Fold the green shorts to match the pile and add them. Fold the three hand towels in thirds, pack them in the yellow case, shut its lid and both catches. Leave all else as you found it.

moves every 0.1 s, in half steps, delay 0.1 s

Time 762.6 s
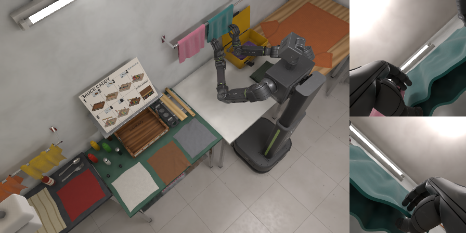C561 R566855625444450566532413462022t513522605i518556605m504556605r490557602l477558592e658897596 L535858598444450566467587538040t513487604i518435605m503435605r489434602l477433592e554900502

L501482496
hold
hold
hold
hold
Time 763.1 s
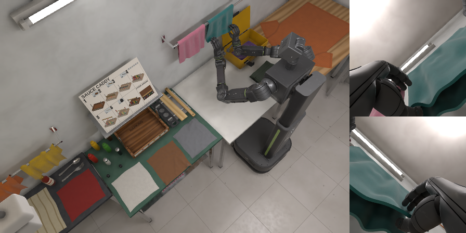C561 R566855625444450566532413462022t513522605i518556605m504556605r490557602l477558592e658897596 L534855597444450566467587538040t513487604i518435605m503435605r489434602l477433592e553899502

hold
hold
Rt500501500m500499500 Lt500499500r500501500
Rt500505500i500496500m500495500r500495500l500495500 Lt500495500i500505500m500505500r500505500l500505500
hold
Rt500505500i500495500m500494500r500495500l500495500 Lt500495500i500505500m500505500r500506500l500505500
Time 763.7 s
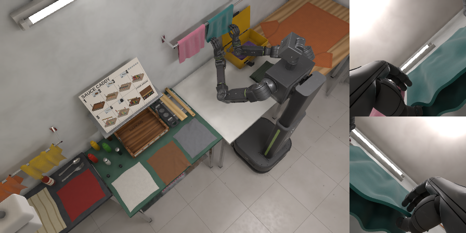C561 R566855625444450566532413462015t513526605i518554605m504552606r490553602l477555592e658897596 L534855597444450566467587538033t513484604i518438605m503438605r489437602l477436592e553899502

Rt500505500i500495500m500494500r500495500l500495500 Lt500496500i500505500m500505500r500506500l500505500
Rt500504500i500495500m500494500r500495500l500495500 Lt500496500i500505500m500505500r500506500l500505500
Rt500505500i500495500m500494500r500495500l500495500 Lt500496500i500505500m500505500r500506500l500505500
Rt500505500i500495500m500494500r500495500l500495500 Lt500496500i500505500m500505500r500506500l500505500
Rt500505500i500495500m500494499r500495500l500495500 Lt500496500i500505500m500505500r500506500l500505500
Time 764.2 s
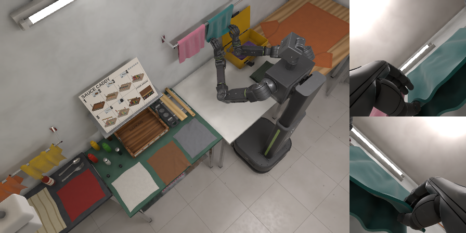C561 R566855625444450566532413462002t513531605i518547606m503545606r489546602l477547592e658897596 L534855597444450566467587538019t513478604i518446605m504446605r489447603l476444592e553899502

Rt500507500i500494500m500493499r500495500l500495500 Lt500496500i500505500m500505500r500506500l500506500
Rt500508499i500493499r500495500l500495500 Lt500496500i500505500m500505500r500506500l500506500
Rt499506498m500496498r500495500l500496500 Lt499495500i500505500m500505500r500506500l500506500
Rt500516495i499492497m501494497r500497500 Lt499495500i500506500m500505500r500506499l501506500
Rt501524491i498488495m501493496 Lt500495500i500506500m500505500r500506499l501506500
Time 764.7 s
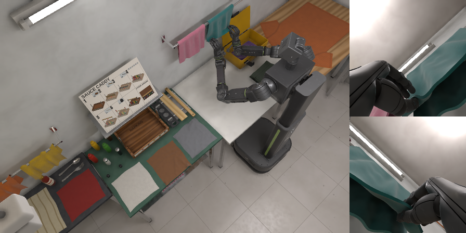C561 R566855625444450566532413462000t514531606i519544606m503541607r489538602l476540592e658897596 L534855597444450566467587538005t512471605i518454606m504453606r489456602l476453592e553899502

Rt502529488i498486494m501491495 Lt500495500i500506499m500505500r500506500l500506500
Ri498485494 Lt500494500i500507499m500506500l500506500
Lt500493499m500506499
Lt500494498i499503499m500503498
Lt501484495i499507497m500505497
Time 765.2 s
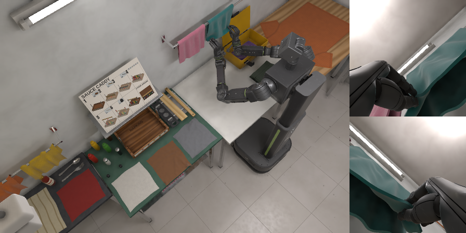C561 R566855625444450566532413462000t514533606i519544606m503540606r489538602l476540592e658897596 L534855597444450566467587538000t512471606i518458605m503459606r489462603l477460592e553899502

Rt502527489 Lt502476492i498511496m501506497
Lt503472489i498513495m501507497
hold
Lm500507496
Lt502472488i496513494m500507496
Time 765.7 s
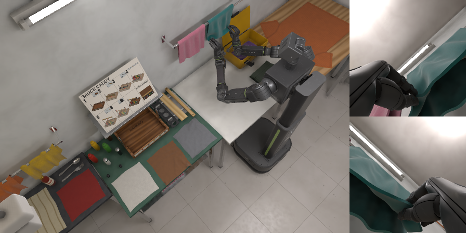C561 R566855625444450566532413462000t514534606i519545606m503540606r489538602l476540592e658897596 L534855597444450566467587538000t512462604i520462604m504462604r489462602l477461592e553899502

Lt503480491
hold
Li497508496
hold
hold
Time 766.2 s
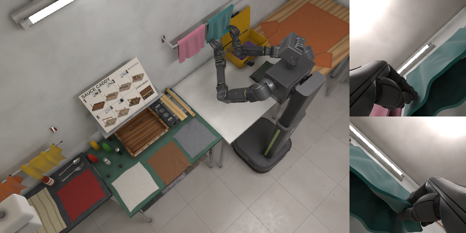C561 R566855625444450566532413462000t514534606i519545606m503540606r489538602l476540592e658897596 L534855597444450566467587538000t511460603i519463604m502462604r489462602l477461592e553899502

hold
Lm502506498
hold
Lm501506497
hold
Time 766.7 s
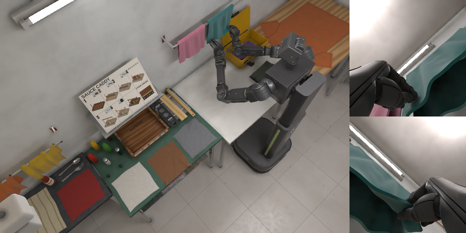C561 R566855625444450566532413462000t514534606i519545606m503540606r489538602l476540592e658897596 L534855597444450566467587538000t512461604i518463604m505461605r489462602l477461592e553899502

hold
hold
hold
hold
hold
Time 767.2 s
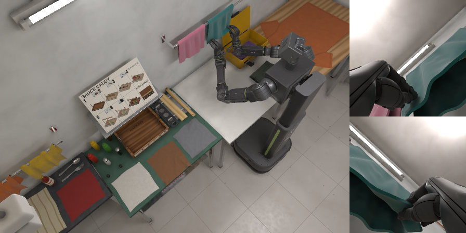C561 R566855625444450566532413462000t514534606i519545606m503540606r489538602l476540592e658897596 L534855597444450566467587538000t511460603i518463604m503461605r489462602l477461592e553899502

hold
hold
hold
hold
hold
